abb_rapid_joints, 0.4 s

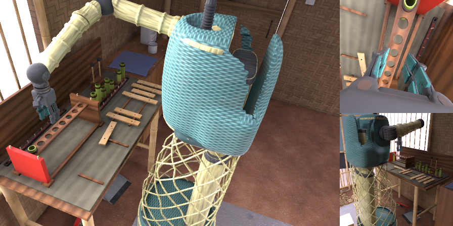R joints 102 -1 67 88 103 68 -3, 661 262 245, 0 -1 -100, 100 -5 0, 47. Torso joints 827. Base. Camera -58 1007 1084, 16 -75 -64, -95 -28 10
MoveAbsJ [101.8,-1.1,66.9,88.3,103.4,67.8,-2.7], vmax, fine, tool0;
g_MoveTo 46.7;
Set_torso [827.1];
Set_base [0.0,0.0,0.0];

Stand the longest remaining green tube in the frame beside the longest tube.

MoveAbsJ [104.1,10.9,64.0,99.8,101.0,65.9,-3.9], vmax, fine, tool0;
